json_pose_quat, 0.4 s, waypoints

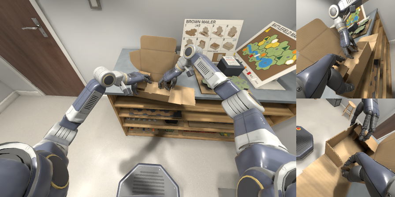R 590 -109 877, 0 -20 -98, -2 98 -20, 23, tips 18 48 122, 20 62 125, 5 110 122, -13 110 120, -29 109 100. L 532 65 920, 20 -20 -96, -65 70 -28, 89, tips 16 -7 124, 22 -109 123, 4 -113 124, -14 -101 123, -33 -92 109. Base. Head 3 51. Camera 107 5 1366, 62 4 -78, 6 -100 0
{"right": {"position": [0.590, -0.109, 0.877], "rotation": [0.001, -0.012, 0.995, -0.100], "gripper": 0.023, "thumb": [0.018, 0.048, 0.122], "index": [0.020, 0.062, 0.125], "middle": [0.005, 0.110, 0.122], "ring": [-0.013, 0.110, 0.120], "little": [-0.029, 0.109, 0.100]}, "left": {"position": [0.532, 0.065, 0.920], "rotation": [0.055, -0.362, 0.921, -0.132], "gripper": 0.089, "thumb": [0.016, -0.007, 0.124], "index": [0.022, -0.109, 0.123], "middle": [0.004, -0.113, 0.124], "ring": [-0.014, -0.101, 0.123], "little": [-0.033, -0.092, 0.109]}, "base": [0.000, 0.000, 0.000], "head": [0.060, 0.898]}

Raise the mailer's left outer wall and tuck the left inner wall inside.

{"right": {"position": [0.591, -0.112, 0.869], "rotation": [-0.002, -0.013, 0.993, -0.115], "gripper": 0.010, "thumb": [0.020, 0.063, 0.114], "index": [0.021, 0.051, 0.122], "middle": [0.005, 0.110, 0.123]}, "left": {"position": [0.533, 0.066, 0.922], "rotation": [0.054, -0.361, 0.922, -0.131], "index": [0.022, -0.111, 0.123], "middle": [0.005, -0.113, 0.124], "ring": [-0.011, -0.109, 0.119], "little": [-0.034, -0.093, 0.109]}, "base": [0.000, 0.000, -0.001]}
